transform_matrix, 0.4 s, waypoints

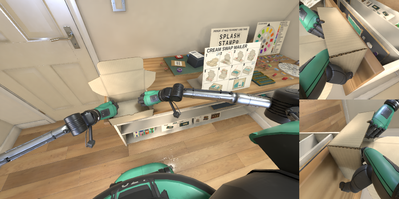R 489 -118 828, 66 -2 -75, -6 99 -9, 63, tips 15 8 124, 21 86 125, 4 87 125, -12 88 122, -26 84 111. L 479 111 824, 74 16 -65, -12 99 10, 5, tips 11 -40 124, 21 -60 125, 4 -60 125, -12 -60 121, -28 -58 109. Base. Head -14 45. Camera 123 -20 1306, 61 -17 -78, -24 -97 3
right matrix: -0.751 -0.064 0.657 0.489 -0.105 0.994 -0.023 -0.118 -0.652 -0.086 -0.753 0.828; gripper: 0.063; thumb: 0.015 0.008 0.124; index: 0.021 0.086 0.125; middle: 0.004 0.087 0.125; ring: -0.012 0.088 0.122; little: -0.026 0.084 0.111
left matrix: -0.661 -0.121 0.740 0.479 -0.006 0.988 0.156 0.111 -0.750 0.099 -0.654 0.824; gripper: 0.005; thumb: 0.011 -0.040 0.124; index: 0.021 -0.060 0.125; middle: 0.004 -0.060 0.125; ring: -0.012 -0.060 0.121; little: -0.028 -0.058 0.109
base: 0.000 0.000 0.000
head: -0.247 0.784

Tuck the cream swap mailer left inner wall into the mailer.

right matrix: -0.631 -0.026 0.776 0.500 -0.062 0.998 -0.017 -0.112 -0.774 -0.059 -0.631 0.836; gripper: 0.050; thumb: 0.015 0.015 0.125; index: 0.021 0.078 0.125; middle: 0.004 0.079 0.125; ring: -0.012 0.080 0.122; little: -0.027 0.086 0.109
left matrix: -0.632 -0.116 0.766 0.482 0.000 0.989 0.149 0.112 -0.775 0.094 -0.625 0.819; gripper: 0.000; thumb: 0.017 -0.060 0.116; index: 0.021 -0.052 0.122; middle: 0.004 -0.057 0.123; ring: -0.012 -0.059 0.121; little: -0.027 -0.059 0.109
head: -0.248 0.784
